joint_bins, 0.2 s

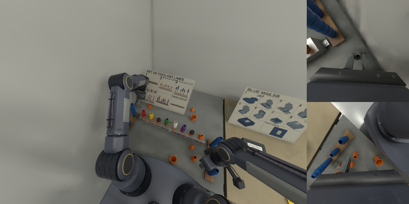R joints 9 2 30 142 -27 47 -4, 242 -165 163, 0 0 -100, -72 69 0, 45. L joints 14 57 -3 61 -34 74 -37, 537 403 54, -28 21 -94, 61 80 -1, 23. Torso joints 581. Base. Camera 44 32 742, 60 26 -75, 40 -92 0

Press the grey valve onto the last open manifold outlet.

128 127 128 128 129 128 128 103 124 117 130 130 129 139 131 0 128 128 128 128
